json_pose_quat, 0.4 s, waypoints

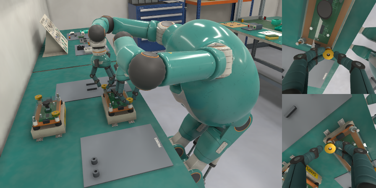R 451 -93 898, 0 0 -100, -85 53 0, 31, tips 0 -24 145, 12 23 147, -12 23 147. L 367 78 898, -3 0 -100, -95 -32 3, 21, tips 0 19 146, 12 -18 146, -12 -19 146. Base. Camera 520 892 1347, -21 -86 -46, -96 26 -5
{"right": {"position": [0.451, -0.093, 0.898], "rotation": [0.000, -0.484, 0.875, 0.003], "gripper": 0.031, "thumb": [0.000, -0.024, 0.145], "index": [0.012, 0.023, 0.147], "middle": [-0.012, 0.023, 0.147]}, "left": {"position": [0.367, 0.078, 0.898], "rotation": [0.010, 0.813, -0.582, -0.013], "gripper": 0.021, "thumb": [0.000, 0.019, 0.146], "index": [0.012, -0.018, 0.146], "middle": [-0.012, -0.019, 0.146]}, "base": [0.000, 0.000, 0.000]}

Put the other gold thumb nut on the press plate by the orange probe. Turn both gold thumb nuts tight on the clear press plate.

{"right": {"position": [0.451, -0.091, 0.898], "rotation": [0.002, -0.815, 0.579, 0.000], "middle": [-0.012, 0.024, 0.147]}, "left": {"position": [0.367, 0.081, 0.898], "rotation": [0.007, 0.484, -0.875, -0.011], "gripper": 0.006, "thumb": [0.000, 0.008, 0.142], "index": [0.012, -0.012, 0.144], "middle": [-0.012, -0.011, 0.144]}}
